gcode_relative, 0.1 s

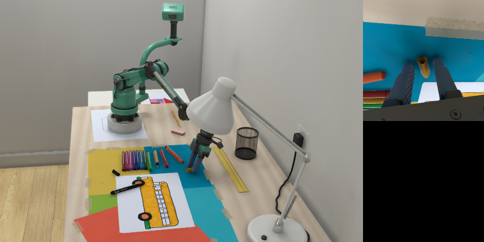R 411 -121 17, -18 -33 -93, 87 -49 0, 25. Camera 1126 -1317 870, -49 76 -44, 83 56 4

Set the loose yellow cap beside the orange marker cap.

G91 G1 X0.5 Y-0.1 Z-0.3 A-0.3 B0.3 C0.0 S22.3
